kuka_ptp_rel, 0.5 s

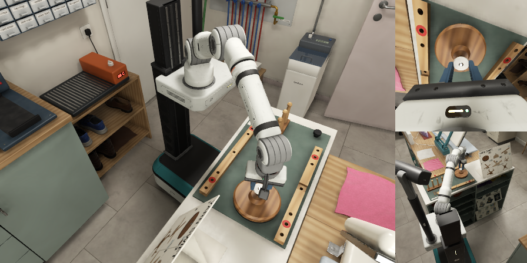R joints 33 54 60 4 74 26, 626 -358 101, -8 13 -99, -87 -49 1, 36. Torso joints 548. Base. Camera 783 -826 820, -47 52 -71, 76 65 -2

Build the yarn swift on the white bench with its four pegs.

PTP_REL {A1 -0.06, A2 0.73, A3 0.53, A4 0.03, A5 -1.26, A6 -0.03}
GRIP(0.0)
